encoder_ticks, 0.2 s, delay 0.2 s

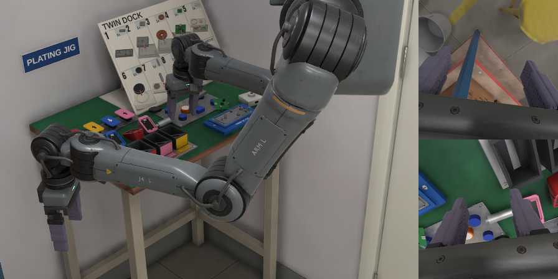R joints -3 0 29 103 19 -92 8, 374 -475 898, 12 -8 -99, 83 55 6, 56. L joints 22 -6 -15 76 2 -98 15, 540 103 919, 0 0 -100, 0 100 0, 94. Torso joints 567. Base. Camera 111 1174 1783, 10 -86 -51, -99 -10 -3
2016,2047,2382,3220,2268,1000,2143,56,2294,1980,1874,2909,2069,933,2214,94,567,0,0,2048

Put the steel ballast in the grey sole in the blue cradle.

2095,2109,2464,3105,2366,1001,2267,56,2294,1980,1874,2908,2069,933,2214,94,567,0,0,2048
